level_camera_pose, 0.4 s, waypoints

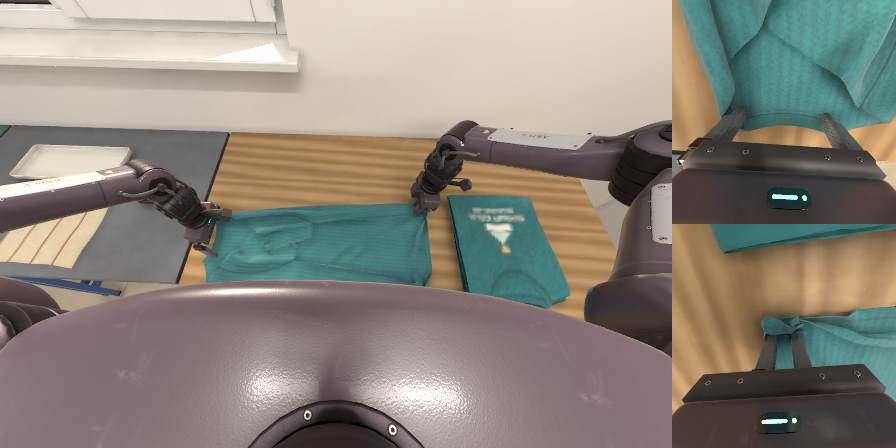R 270 648 378, -1 100 0, -6 0 -100, 20. L -370 654 275, 0 100 1, -7 1 -100, 109. Base. Camera 668, 0 90 44, 100 0 0
R568662344499600500494500400020 L407663319500600501493501400109 B500500500

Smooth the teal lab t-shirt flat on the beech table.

R576662344500600500494500400020 L407665319500600500494500400110
